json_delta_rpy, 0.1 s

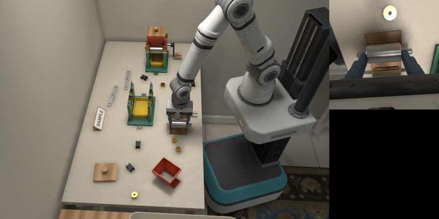R 436 18 49, -1 0 -100, 95 -32 -1, 68. Base. Camera 711 798 1142, -16 -61 -77, -96 26 -1

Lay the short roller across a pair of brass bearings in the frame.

{"arm": {"position": {"x": 0.9, "y": -0.3, "z": 10.0}, "grip": 0.53}}
